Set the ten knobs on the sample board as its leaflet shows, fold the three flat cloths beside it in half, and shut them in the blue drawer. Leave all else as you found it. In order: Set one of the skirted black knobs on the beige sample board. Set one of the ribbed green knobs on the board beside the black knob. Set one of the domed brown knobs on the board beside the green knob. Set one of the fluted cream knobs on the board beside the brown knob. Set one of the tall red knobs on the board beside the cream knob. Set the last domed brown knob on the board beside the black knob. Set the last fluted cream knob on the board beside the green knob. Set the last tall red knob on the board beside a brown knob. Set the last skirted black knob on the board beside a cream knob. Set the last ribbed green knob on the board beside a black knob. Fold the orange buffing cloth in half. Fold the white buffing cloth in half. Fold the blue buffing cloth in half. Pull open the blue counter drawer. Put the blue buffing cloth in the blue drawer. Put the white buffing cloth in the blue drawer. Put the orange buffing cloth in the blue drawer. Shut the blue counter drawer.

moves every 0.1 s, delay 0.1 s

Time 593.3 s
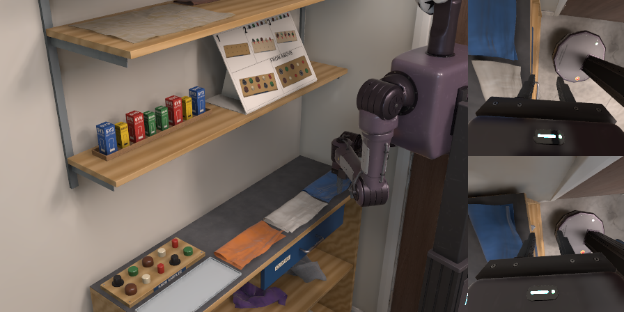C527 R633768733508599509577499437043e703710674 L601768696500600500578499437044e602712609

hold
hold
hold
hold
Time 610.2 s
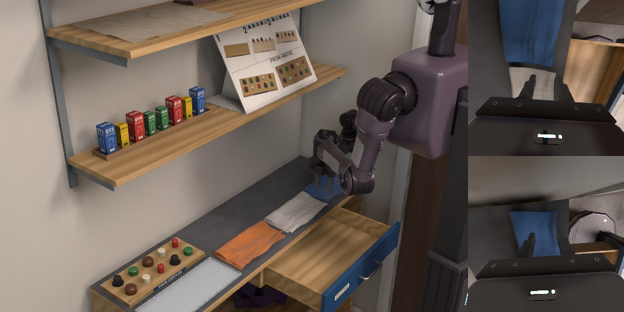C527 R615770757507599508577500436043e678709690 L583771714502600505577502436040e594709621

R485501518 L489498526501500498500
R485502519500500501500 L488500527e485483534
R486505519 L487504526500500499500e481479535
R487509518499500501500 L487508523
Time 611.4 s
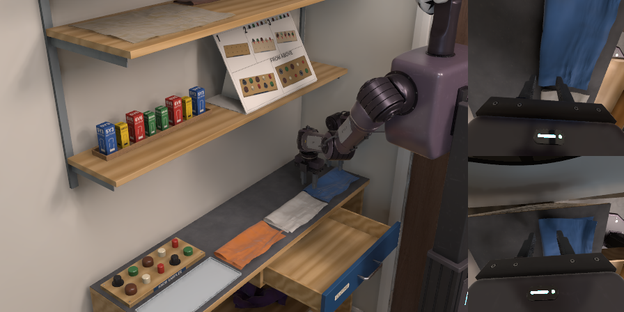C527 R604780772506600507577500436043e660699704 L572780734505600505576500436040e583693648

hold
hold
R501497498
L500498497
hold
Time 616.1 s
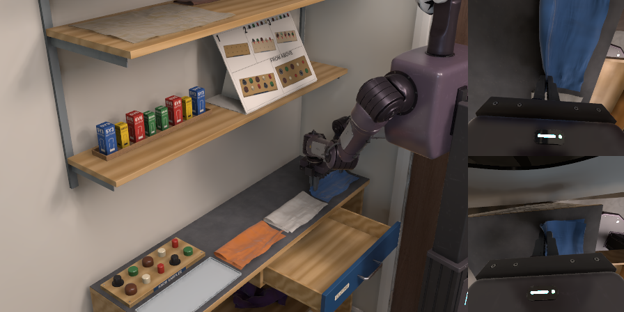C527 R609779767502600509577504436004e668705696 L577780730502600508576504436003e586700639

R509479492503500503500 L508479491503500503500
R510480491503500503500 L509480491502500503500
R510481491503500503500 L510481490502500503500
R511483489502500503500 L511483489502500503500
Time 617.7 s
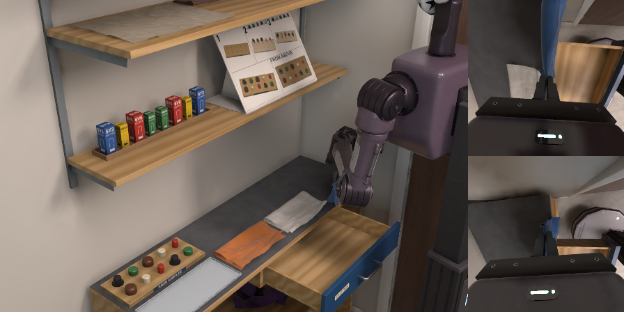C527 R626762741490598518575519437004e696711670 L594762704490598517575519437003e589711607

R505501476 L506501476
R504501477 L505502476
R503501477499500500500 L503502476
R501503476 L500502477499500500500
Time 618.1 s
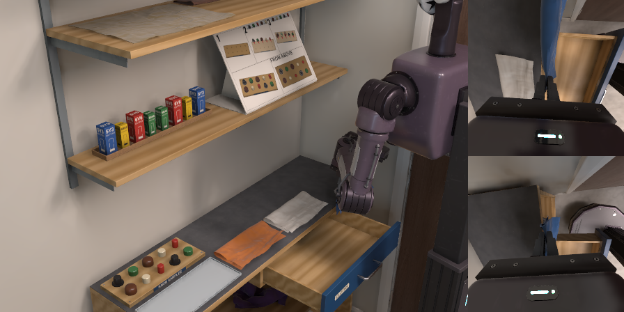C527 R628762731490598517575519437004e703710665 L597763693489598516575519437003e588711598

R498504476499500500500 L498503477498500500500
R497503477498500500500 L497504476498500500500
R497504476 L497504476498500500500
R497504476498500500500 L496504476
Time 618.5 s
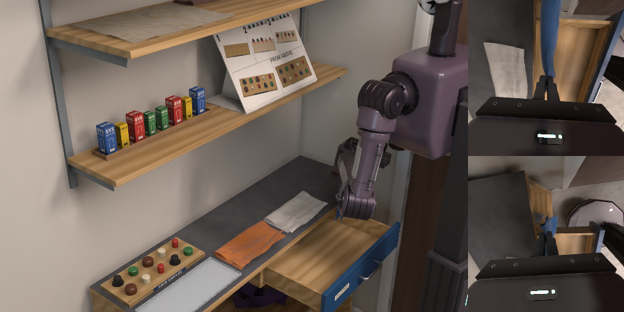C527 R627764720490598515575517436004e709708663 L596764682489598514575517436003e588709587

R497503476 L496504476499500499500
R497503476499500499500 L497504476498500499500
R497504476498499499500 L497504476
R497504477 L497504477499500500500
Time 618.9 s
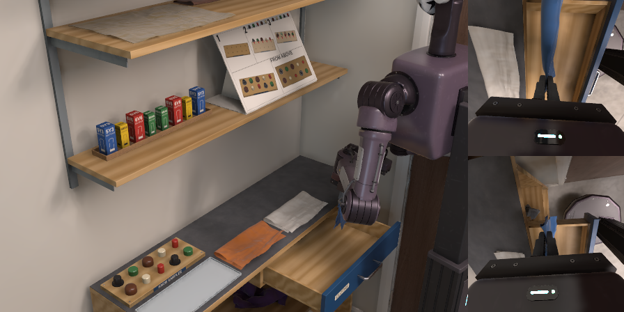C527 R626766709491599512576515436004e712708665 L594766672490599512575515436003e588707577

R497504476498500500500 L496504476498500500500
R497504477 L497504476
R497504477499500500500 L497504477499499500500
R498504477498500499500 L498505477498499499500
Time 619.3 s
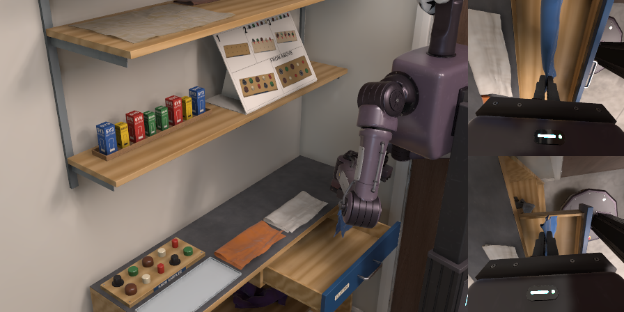C527 R625768700491599510576514436004e714707667 L593768662491599510575514436003e587704571

R500505477 L500506477498500499500
R504507479498500499500e506498502 L503507478498500499500
R507509480497500498500e505498497 L506509479497500498500
R508511481496499497500e502499493 L508512481496500497500
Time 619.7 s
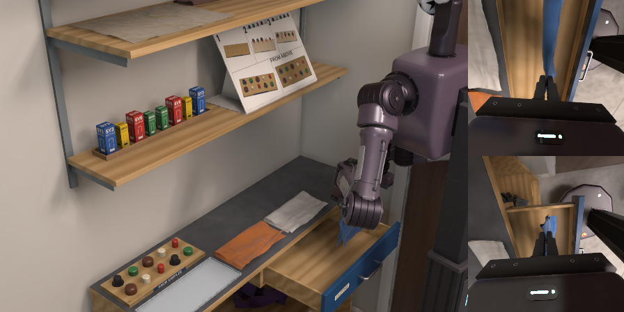C527 R626772689493600507576509436004e716706669 L594772652493600506576509436003e586700562

R508513483496500497500e500499491 L509514483496500497500
R507517488497500497500e496501489 L507517488497500497500
R505519493497500497500e492502488 L505519493497500497500
R503515497498500497500 L503515497498500497500
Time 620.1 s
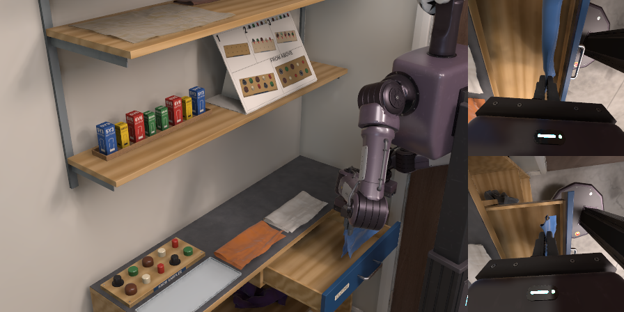C527 R628779684498600501576502436004e715707664 L597779646498600501576502436003e589700562

R502509499499500498500 L502509499499500498500
R501504500 L501504499
hold
hold
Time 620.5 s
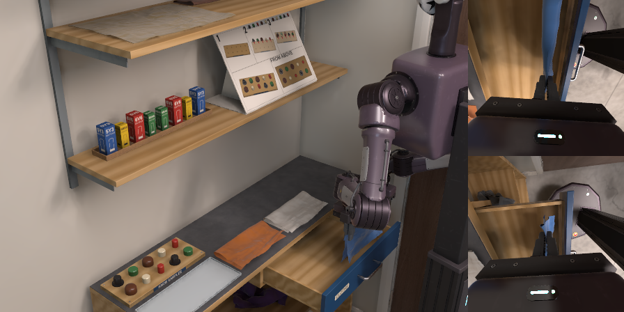C527 R629782684500600500576500436004e713707663 L597782646500600500576500435003e590700562

hold
L501500499
hold
R501501500
hold
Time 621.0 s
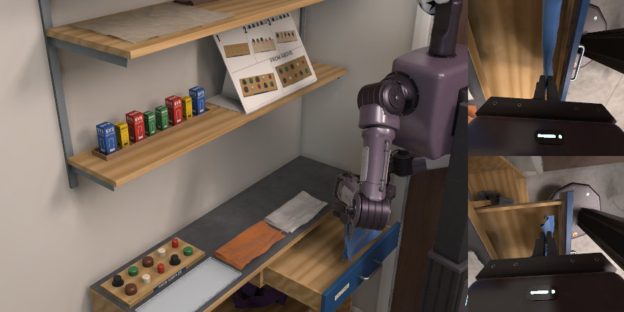C527 R629782684500600500576500436004e713707663 L597782646500600500576500436003e590700562

R502500500
hold
hold
hold
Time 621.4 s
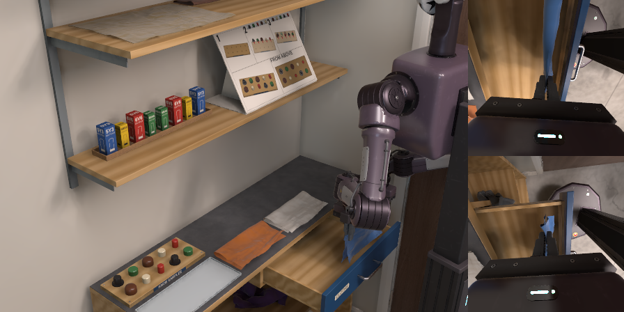C527 R629782684500600500577500436004e713707663 L597782646500600500576500436003e590700562

hold
R501502500 L501502499
R501505499 L501505499
R502509499 L502509498
R502513499 L502513497
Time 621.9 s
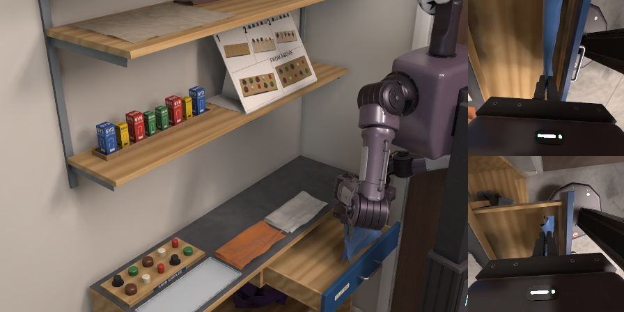C527 R629784684500600500577500436004e713707663 L597784646500600500576500436003e589700563

R501515499 L501515499
R500515500500500501500 L500516500500500501500
R498515502501500501500 L498515502501500501500
R496514504502500502500 L496514503501500502500
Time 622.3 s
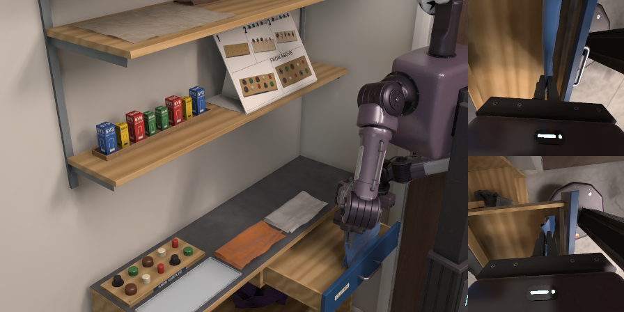C527 R629792684500600501577501436004e710708660 L597791646499600501576501436003e584701565

R494512506502500503500 L494512505502500502500
R493512507502500503500 L493511507503500503500
R492511508503500503500 L492511507503500503500
R491511508503500503500 L491511507503500503500
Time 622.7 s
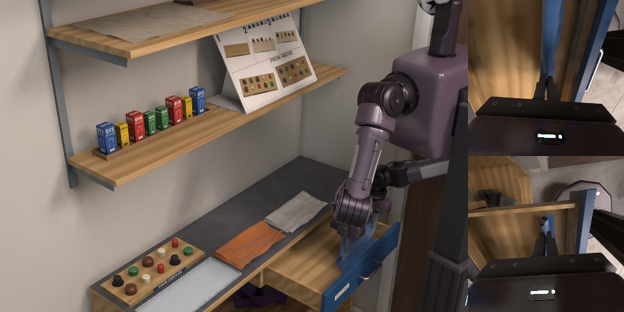C527 R626797687496600503576505436004e708708659 L594796649496600504576506436003e580701568

R491511507503500504500 L491511507503500504500
R492510508503500504500 L491511508503500504500
R492510508503500503500 L492511508503500504500
R492511508503500503500 L492510507503500503500
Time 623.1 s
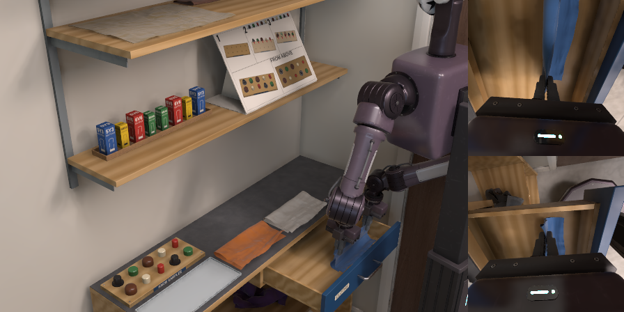C527 R621802691490599508576513436004e703710660 L589802653490599509576513436003e575702573

R492511507503500504500e494502506 L492511508503500503500
R492511507503500504500 L492511507503500504500
R493512508503500503500 L492511507503500504500
R493512507503500503500 L493512507502500503500
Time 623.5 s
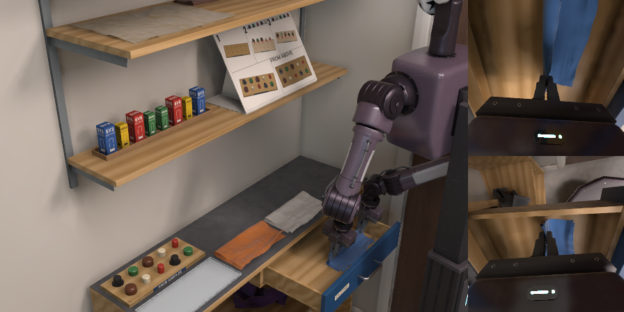C527 R617808694485598513575520437004e700710662 L585808656485598513575520437003e574703577

R492511507503500503500 L492512507502500503500
R493511506503500503500 L493511506503500503500
R495508505502500503500 L495508504
R498505502 L498505502501500501500
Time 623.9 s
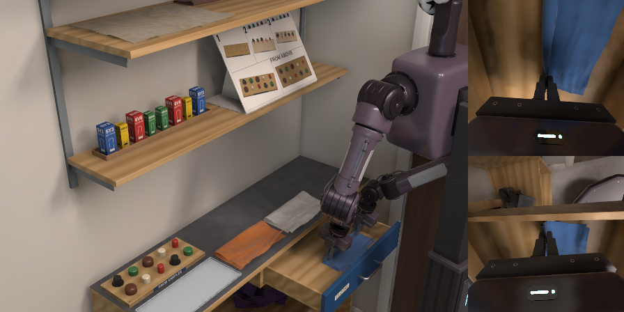C527 R613813697481597516574525438004e696711664 L582813659481597516574525437003e574704581

L499501501
hold
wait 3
L501500500
L501501501
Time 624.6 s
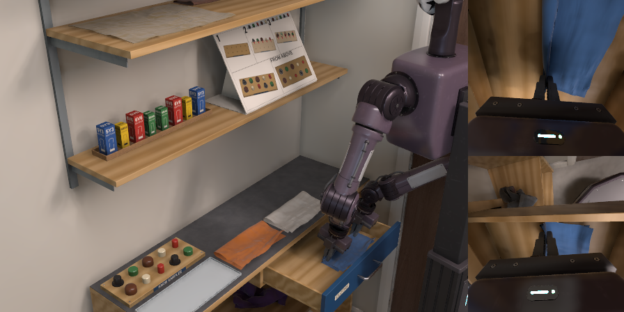C527 R613813697480597516574526438004e696711664 L581813659481597517574525438003e574704581

hold
hold
hold
R500500501500500500509 L500499501500500501509
R498499503500500500518 L498498503500500501518
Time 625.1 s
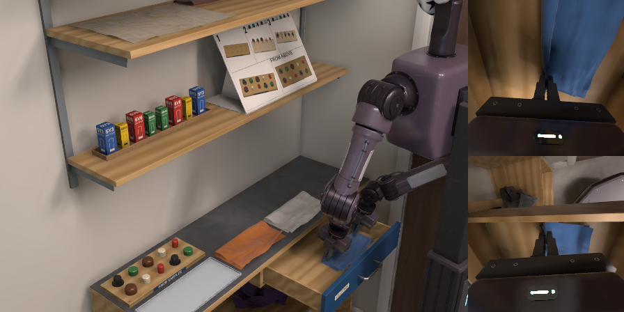C527 R613813697480597516574526438004e696711664 L581813660480597517574526438003e574705582

R497499503 L497498503
R497499503500500500527 L497498503500500500527
R497498503 L497498503
R497498503500500500517 L497498503500500500508
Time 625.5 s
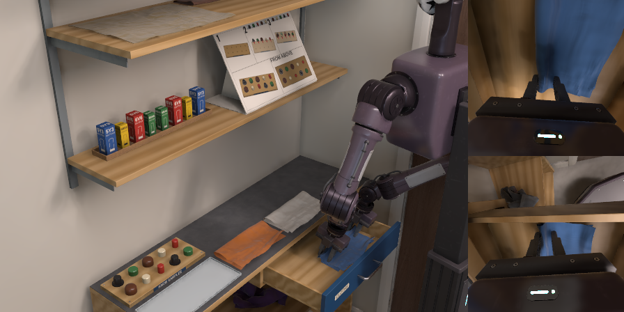C527 R611813699480597516574526438031e694711665 L579813661480597516574526437030e573705582

R498498502 L497499503
R499498502 L498499502
R499499501
hold
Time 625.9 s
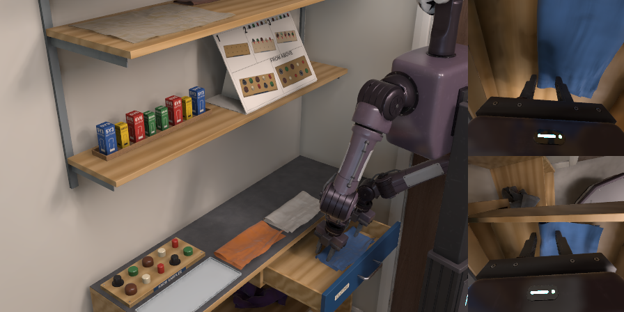C527 R610812700480597516574526438038e693712665 L578812662480597516574526438038e573705583

hold
R500499500
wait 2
R501495500 L501495500
R501490500 L501490500
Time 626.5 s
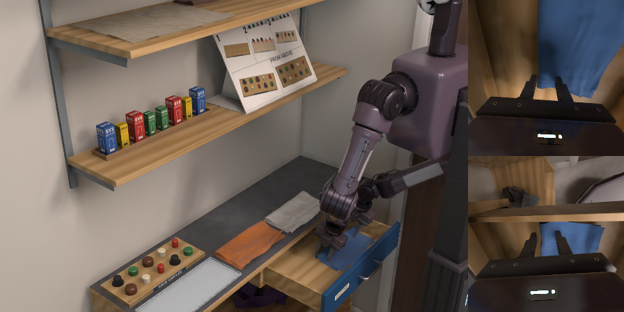C527 R610811700480597516574526438038e693711665 L578811662480597516574526438038e573704582

R501482500 L500482500
R500474500 L499474500
R500471500500500499500e511499502 L500471500500500499500
R501471500499500498500 L501471499499500498500
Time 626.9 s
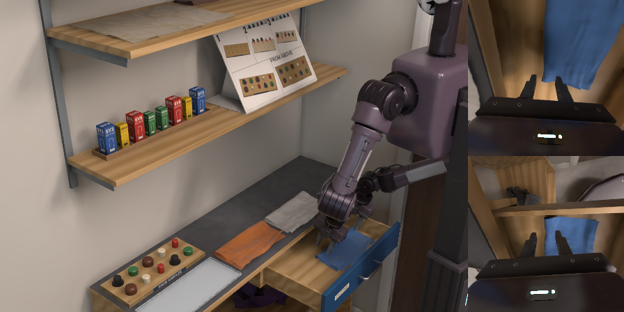C527 R609801700481597516574525438038e698711664 L578801662481597517574525438038e571702578

R501472500498500498500 L501471500498500498500
R501472499498500498503 L500472500498500498503
R501471499498500498500 L501472499498500498500
R501471499498500498500 L502471499498500498500
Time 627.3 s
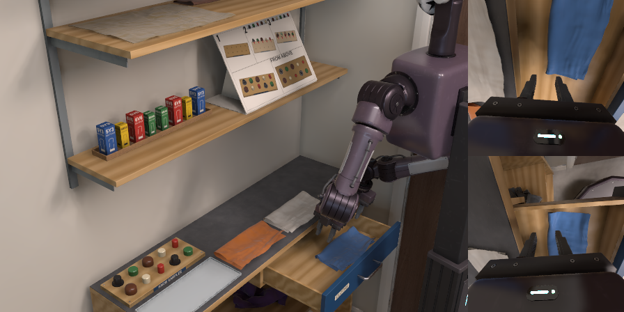C527 R610788700484598513575521437041e701711665 L578789662484598514575521437038e573701573

R501472500498500497500 L502471500498500498500
R501472500498500497500 L501472500498500498500
R501471500498500498500 L501472500498500498500
R502473500498500498500 L501473500498499498500
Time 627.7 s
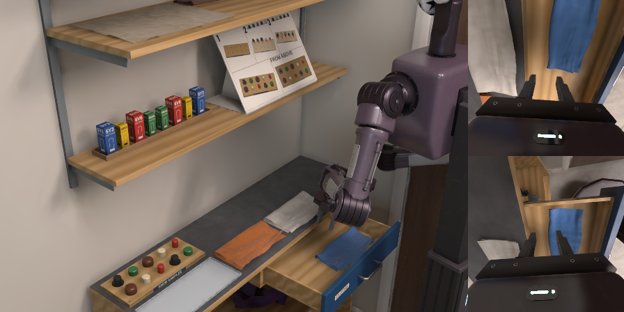C527 R610776700487599510576516437041e702711668 L578776662488599511575517436041e583703570

R502480499 L501479499498499498500
R501487499499500499500 L501487499
hold
R500498500
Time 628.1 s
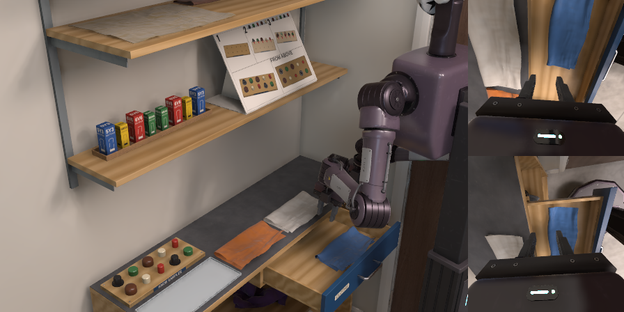C527 R610769700489599509576514436041e702711670 L578770662490599509576514437041e592705570

hold
hold
hold
R502500501 L502499501 B500501500
R504500502 L503499502500501500500 B500502501
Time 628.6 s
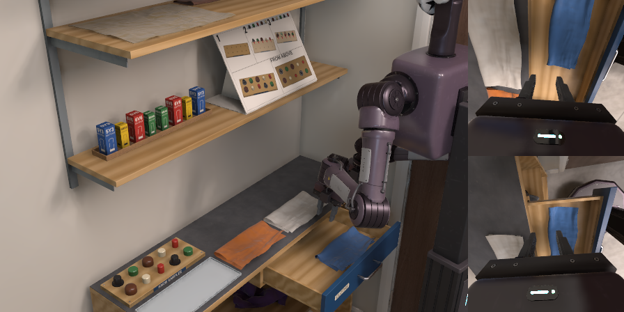C527 R610769700489599509576514436041e702711670 L578770662490599509576514437041e592705571

R505500503 L504499503 B499504503
R506499504501501500500 L506499505 B499505504
R507499504 L507500506500501500500 B499507504
R509500506500501500500 L508500508 B499508505
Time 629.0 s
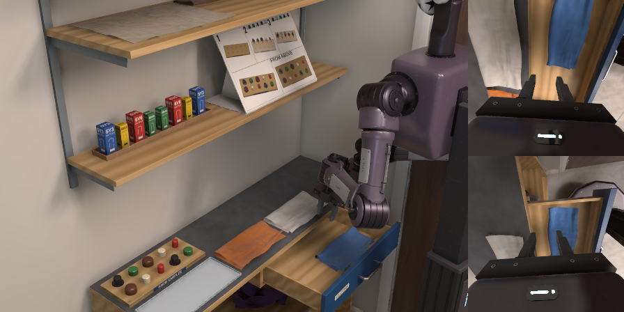C527 R610769700489599509576514436041e702710669 L578770662490599509576514436041e591706570

R511500508 L509499510500501500500 B499510507
R512499508500502500500 L510499510500502500500 B499511508
R513499510 L511500511 B499512508
R514500511500502500500 L512500512500501500500 B498513508
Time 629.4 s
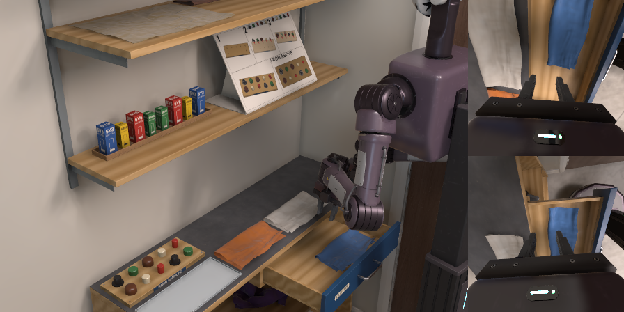C527 R610769700489599509576514436041e699710662 L578770662490599509576514436041e586707570

R515499512500502500500 L513499514500502500500 B498513509
R516499512500502500500 L514499514500502500500 B498514509
R517500512500502500500 L515499515500502500500 B498515510
R517500513501502500500 L514500516500502500500 B498516510
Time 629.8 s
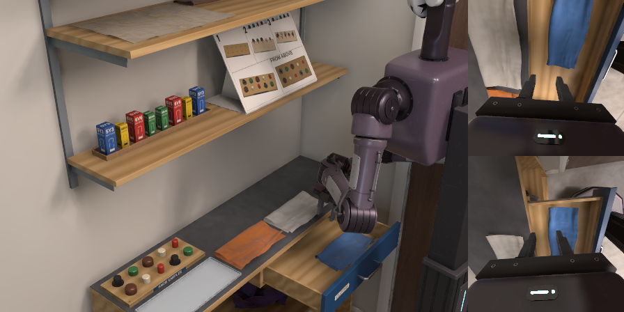C527 R610769700489599509576514436041e697709656 L578770662490599509576514436041e583709570

R517499513501502500500 L514500515501502500500 B498516511
R517499513500502500500 L515499515501502500500 B498516511
R517500513500502500500 L515499516500502500500 B498516511
R518500514500502500500 L515499516500502500500 B498516510
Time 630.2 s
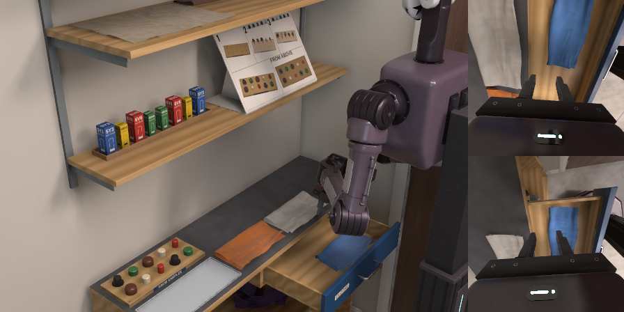C527 R610769700489599509576514436041e690708644 L578770662489599509576514437041e577710569

R518500513500502499500 L515500516500502500500 B498515510
R516499512500502500500 L514500515500502500500 B498515510
R516499513500502500500 L513499514500502500500 B499514510
R515500511501502500500 L513499513501502500500 B499514509
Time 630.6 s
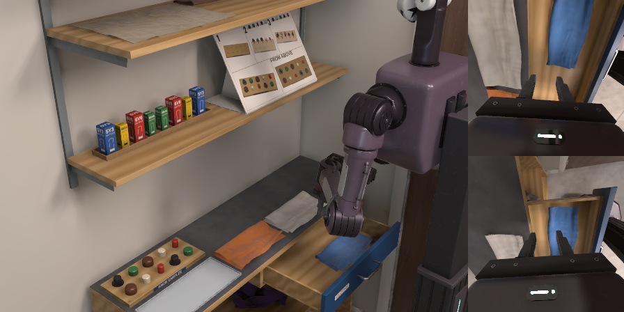C527 R610769700489599508576514436041e682707635 L578770662489599509576514436041e574711569

R514500511501502500500 L512499513501502500500 B498513509
R513499510500502500500 L511499512500502500500 B498512508
R512499508 L511499510 B499511507
R511499508500501500500 L510500509500501500500 B499510506
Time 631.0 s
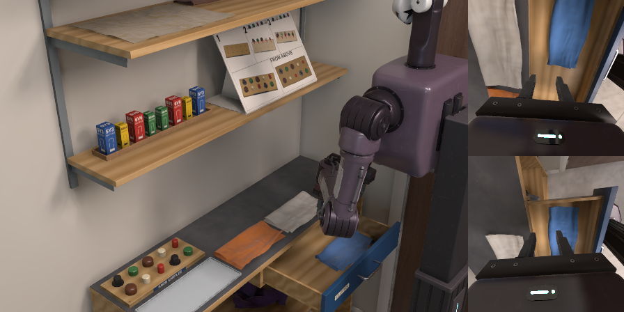C527 R609769699489599509576514436041e676706628 L578770662489599509576514436041e571711569

R509499508 L508500508500501500500 B499509506
R508499506500501500500 L507499507500501500500 B499507505
R507500504 L505499505500501500500 B499506504
R505500503501501500500 L504500503 B499504503
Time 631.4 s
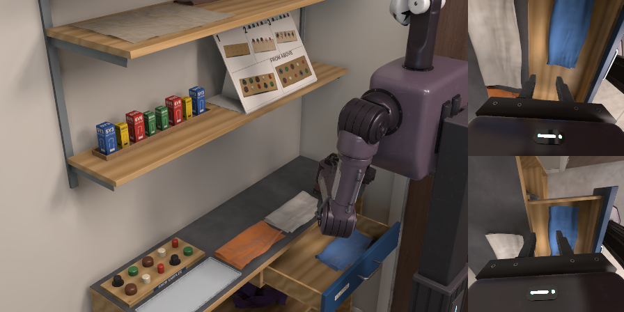C527 R609769699489599508576514437041e672706624 L578770662489599509576514437041e570711569

R503500502 L503499502 B500503502
R502499500 L502499501
hold
hold
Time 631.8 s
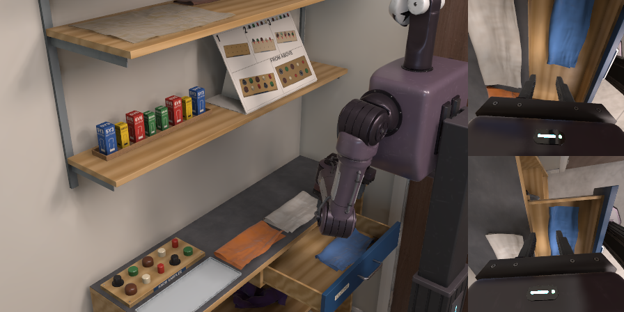C527 R609769699489599509576514437041e671706623 L578770661489599509576514437041e570711569

hold
hold
hold
R500501499 L500501499
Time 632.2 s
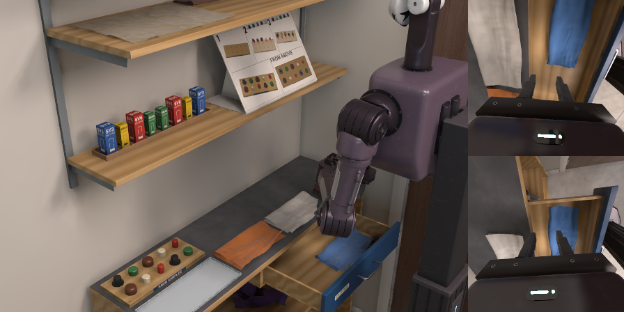C527 R609769699489599509576514437041e671706623 L578770662489599509576514437041e570711569

R500507499e500508501 L500507499e500507501
R500514499e500516501 L500514499e501515500
R500516499e500519501 L500517499e501519500
R500513499e500516501 L501514499e501516501
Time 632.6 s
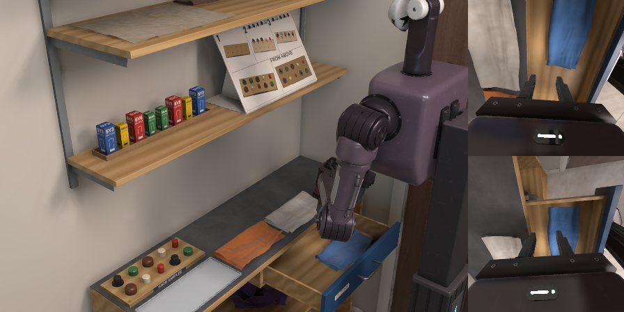C527 R609774699489599509576514436041e671709623 L578774662489599508576514437041e570714569

R501507499e500509501 Le500509501
L500501499
hold
L500500499
hold
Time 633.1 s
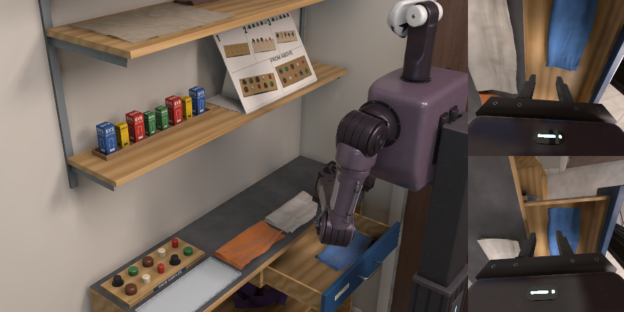C527 R610777699489599509576514437041e671714623 L578777662489599509576514437041e570719569

R499499499
R496499501 L497499500
R493499503 L492499502
R485498507499500499500 L484499506499500499500
R477498511 L476498510
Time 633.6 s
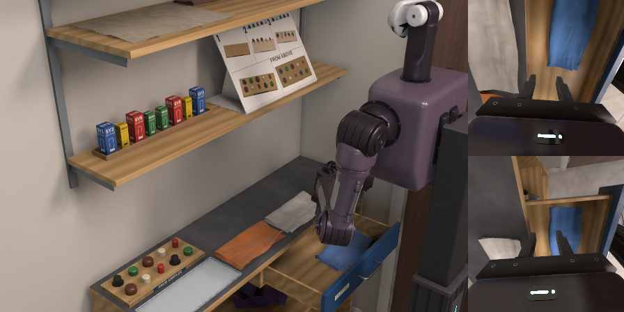C527 R607777700489599509576514437041e669715627 L575777663489599508576513436041e570719571

R473498513499500499500 L472497513499500499500
R472497513499500498500 L471497512499500498500
R472497513499500498500 L472498511
R473497512499500499500 L472497511499500499500
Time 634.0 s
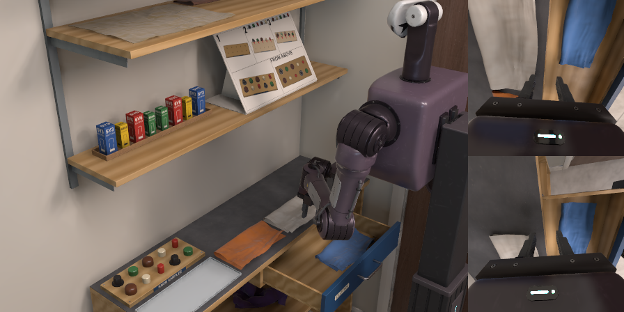C527 R594776707492599507576511436041e662719640 L562776668492599506576510436041e571718577

R473497512499500499500 L472496512499500499500
R473497513499500499500 L472497511499500499500
R473497513499500499500 L472498511499500499500
R472497512499500499500 L472498512
